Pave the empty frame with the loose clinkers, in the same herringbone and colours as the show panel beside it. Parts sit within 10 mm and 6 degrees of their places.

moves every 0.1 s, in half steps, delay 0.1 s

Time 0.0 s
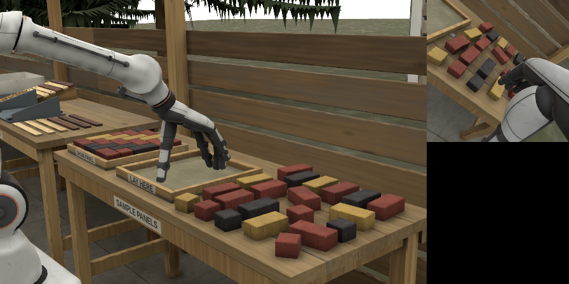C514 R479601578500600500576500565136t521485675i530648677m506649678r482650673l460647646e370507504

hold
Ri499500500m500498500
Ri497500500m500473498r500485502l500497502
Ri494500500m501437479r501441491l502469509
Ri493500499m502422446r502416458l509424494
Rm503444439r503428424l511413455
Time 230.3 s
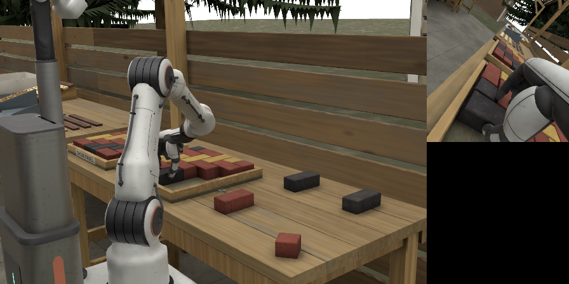C514 R450641714482596524443470577038t521525677i521607678m508561604r486557593l469557582e458543587

hold
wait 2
R500482497499500498500t501504499i500501500
R503464493495500496500t501503499m500500501l500500501
R513448491489504491500r500500501
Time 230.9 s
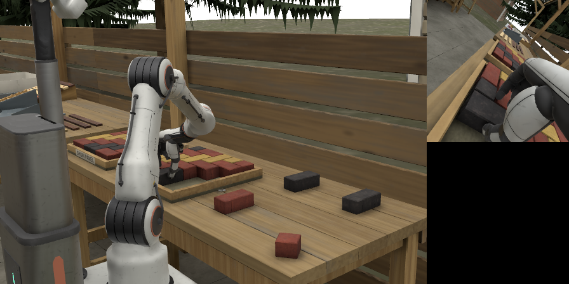C514 R450641713483596524443471577036t521526677i521607678m508561604r486557593l470556584e457543587

R527446486481508487500t500499500m500500501
R550458480476512483500t500496501
R569476474476518483500t499494501i500502500
R582492467478520486500t500490500i500507500m500501501
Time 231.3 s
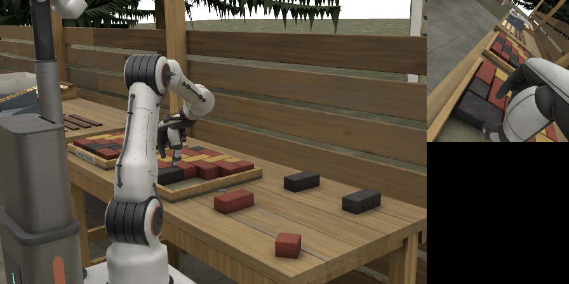C514 R457631710492599512445485582036t522528676i521608678m508561605r486557594l470556584e456541583

R587498464483522490500t500486500i500513500
R593500462490524492500t500483500i500516500
R598500459495526496500t500482500i500517500
R598500456499528498500t500483500i500517500
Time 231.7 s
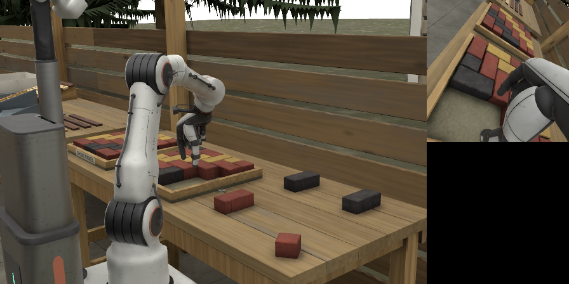C514 R475630703500600501460499591057t522513677i521621678m508562606r486557594l470556584e458540580

R598500456499528498500t500488500
R598500456499528498500
R600502455499528498500
R596502455499530498500
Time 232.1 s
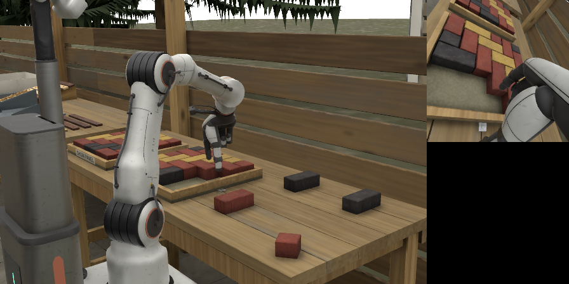C514 R497630693499600500480499598083t521495677i521638678m508562606r486557594l470556584e460539575

R598500456499532498500
R598500456499530498500
R600500457500530497500
R600500457500532497500
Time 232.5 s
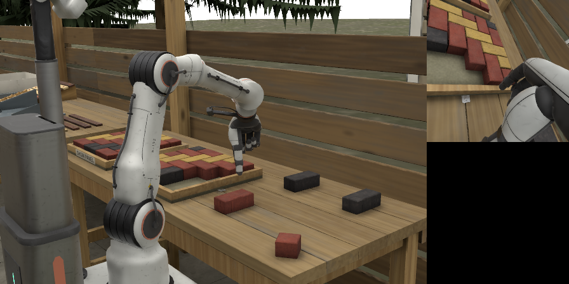C514 R518630684499600500502500600084t521495677i521638678m508562606r486557594l470556584e462538571

R597500457499532498500
R598500456498532497500
R597500457498530497500
R598500456499530498500
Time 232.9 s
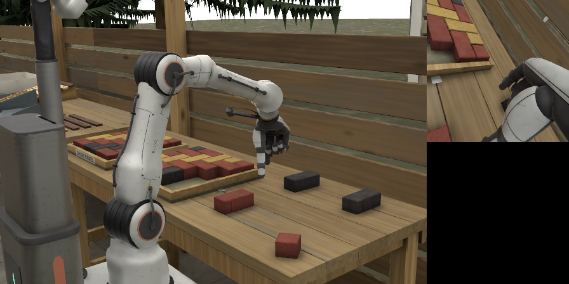C514 R539631675499600501526500597084t521495677i521638678m508562606r486557594l470556584e465539570

R600502457499530498500
R598500459500530497500
R597500457500530497500
R598500456499528498500
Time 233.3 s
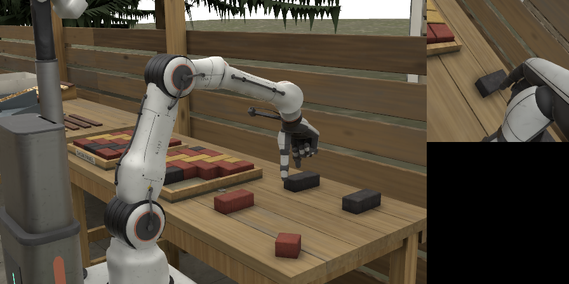C514 R561631666499600501547500588084t521495677i521638678m508562606r486557594l470556584e472541571

R600500457498528497500
R598500459498528497500
R597500457500526497500
R597502457500524497500
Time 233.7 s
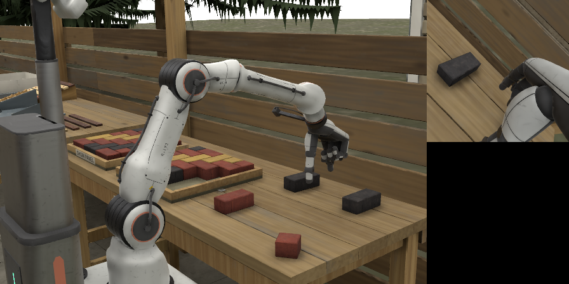C514 R582631656499600500565501576084t521495677i521638678m508562606r486557594l470556584e480544573

R593506459499524498500
R582512467498520497500
R568518472499516496500
R548518478500510497500
